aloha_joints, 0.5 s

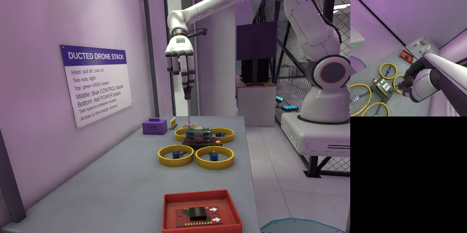R joints 6 20 85 0 108 -149, 570 68 1140, 0 0 -100, -24 97 0, 26, tips 21 42 176, 34 86 178, 9 92 177, -14 57 90, -30 56 81. Torso joints 562. Base. Camera 383 887 1215, 28 -93 -25, -96 -27 -8
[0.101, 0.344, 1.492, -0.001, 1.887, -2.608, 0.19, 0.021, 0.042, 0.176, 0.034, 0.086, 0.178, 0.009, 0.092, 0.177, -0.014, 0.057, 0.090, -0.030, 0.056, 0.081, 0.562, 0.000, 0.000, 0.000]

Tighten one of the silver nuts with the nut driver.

[0.119, 0.022, 1.895, 0.373, 1.145, -1.680, 0.07, 0.024, 0.070, 0.167, 0.032, 0.072, 0.173, 0.008, 0.080, 0.173, -0.014, 0.058, 0.082, -0.030, 0.058, 0.075, 0.562, 0.000, 0.000, 0.000]
